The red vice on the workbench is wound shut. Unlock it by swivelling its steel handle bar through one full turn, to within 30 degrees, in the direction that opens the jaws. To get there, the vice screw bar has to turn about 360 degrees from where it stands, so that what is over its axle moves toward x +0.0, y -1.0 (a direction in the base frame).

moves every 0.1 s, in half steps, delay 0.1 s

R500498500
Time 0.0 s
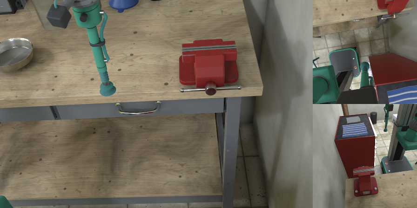C545 R465627388500600500600500496040e376549349

R503500503502500501500
R511504506504500499500
R523510512511500499500
R536514518519500500500
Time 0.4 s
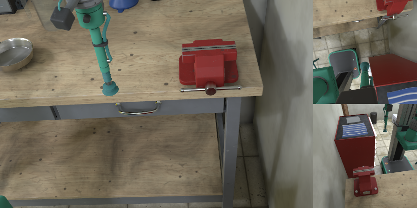C545 R467628388500600503600500496040e377549350

R551522525526500498500
R563528533532500498500
R570530538537500497500
R575530539537500497500
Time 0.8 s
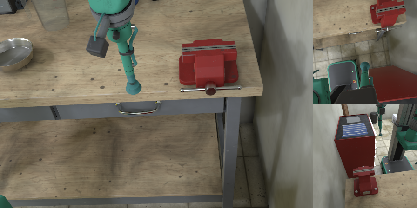C545 R479633395500597524600501496040e385551350

R574530539537500497500
R574530539539502496500
R574530537539502496500
R574532537537500495500
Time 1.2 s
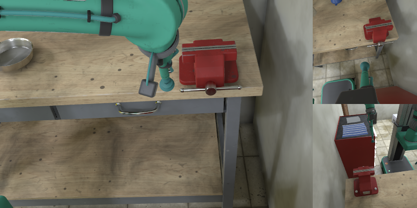C545 R496640403501587550600501496040e399556350

R575532539539500496500
R573530541539502496500
R574530539539502496500
R574530539539502496500
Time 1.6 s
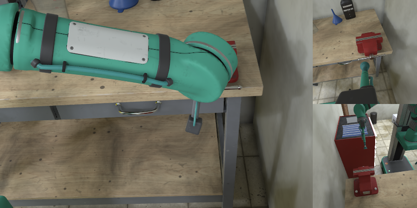C545 R512648412502570572600501497040e417566349

R572532538539502498500
R569528540537502497500
R564526536535502497500
R551522529531502495500
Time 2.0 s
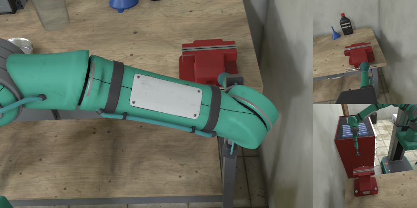C545 R529655420502548588600501497040e435582348

R537514523522502497500
R522506516513502498500
R510502509509502499500
hold
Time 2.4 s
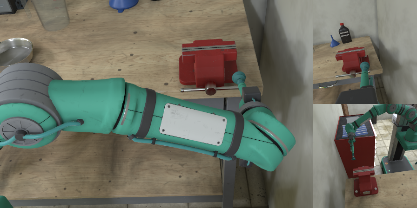C545 R536658424503535594600500497040e445595348

hold
hold
hold
hold
hold
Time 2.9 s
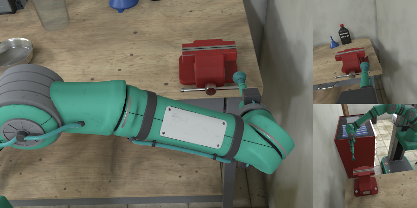C545 R537658424504534594600500496040e445595348

R496496501
hold
R497496501
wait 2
R499510516
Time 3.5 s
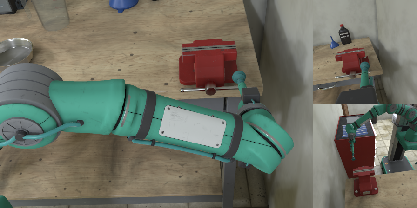C545 R536658424504534594600500496040e445595348

R501522534
R501532547
R502534551
R500536551
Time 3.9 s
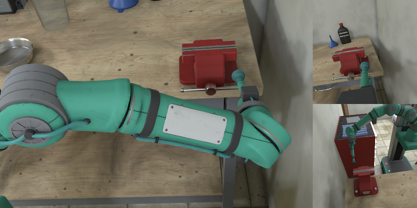C545 R537663431503534594600500496040e446598351

R501532542
R498532525
R499534508
R500538500
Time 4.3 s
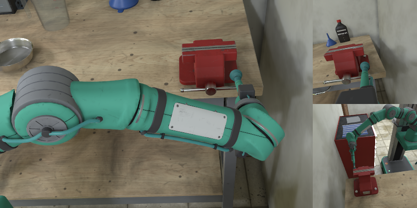C545 R537671440503534594600500496040e449603355

R499540497
R490550497
R482562496
R468562496
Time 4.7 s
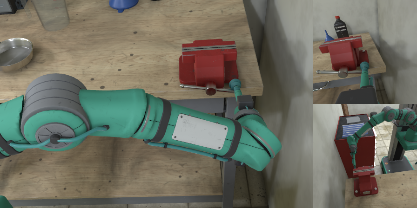C545 R537680440504534594600500496040e450608356

R457554496
R446542497
R438532497
R432518497
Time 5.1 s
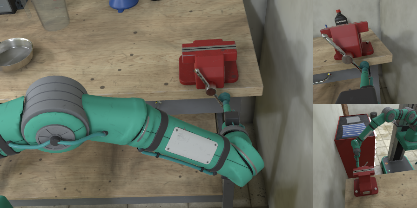C545 R529691439504534594600500496040e449608356

R429506498
R429490498
R434476497
R442462498
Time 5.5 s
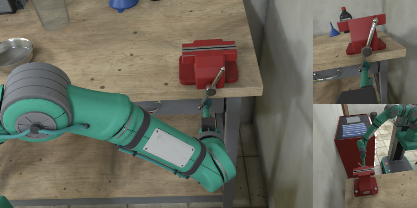C545 R515693438504534594600500495040e443600356

R450450498
R463440498
R477434499
R492430498
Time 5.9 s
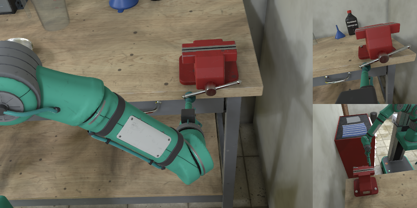C545 R505683438504534594600500495040e435589355

R506430496
R520434496
R535436497
R547446499
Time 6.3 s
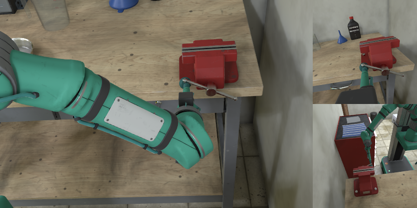C545 R505670438504534594600500496040e430582354

R555454499
R562468497
R568482497
R568498497
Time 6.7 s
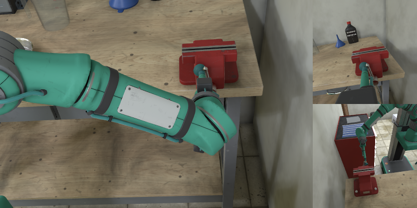C545 R516661438503534594600500497040e433584354

R566512498
R559528498
R554538497
R539542496
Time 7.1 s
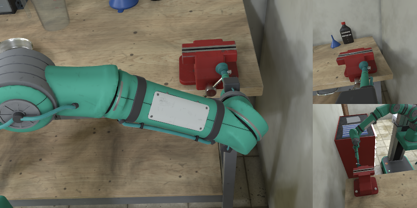C545 R530664438503534594600500497040e443595355

R527540496
R516532497
R509522499
R505510497
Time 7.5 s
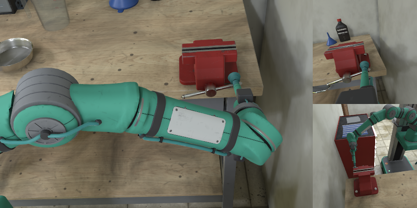C545 R536673438503534594600500497040e448604355

hold
R501500498
hold
R501498498
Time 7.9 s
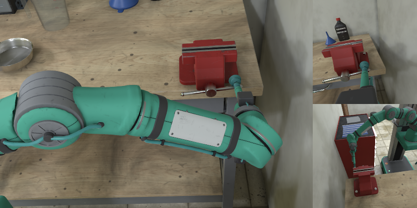C545 R537674438504534594600500496040e449605355

R499488502
R501476504
R499466497
R496464486
R495458465
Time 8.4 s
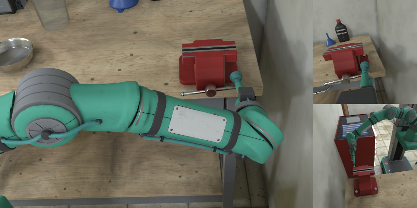C545 R537670438504534594600500496040e448603355

R494452448
R496444436
R495444431
R494450441
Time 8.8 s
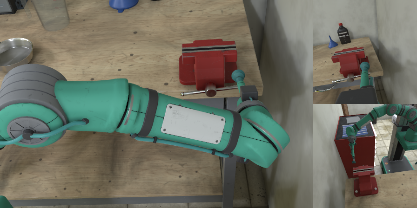C545 R537660428504534594600500495040e445597349

R495460456
R497478476
hold
hold
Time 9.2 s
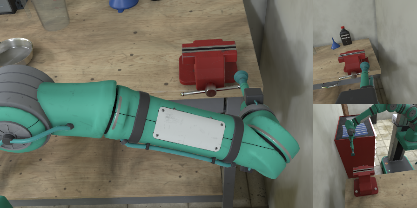C545 R536652417504534594600500496040e443593344

hold
hold
hold
hold
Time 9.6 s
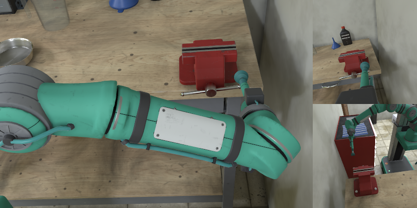C545 R536652417504534594600500496040e443593344

hold
hold
hold
hold
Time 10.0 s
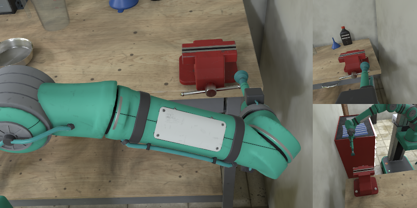C545 R536652417504534594600500496040e443593344

done
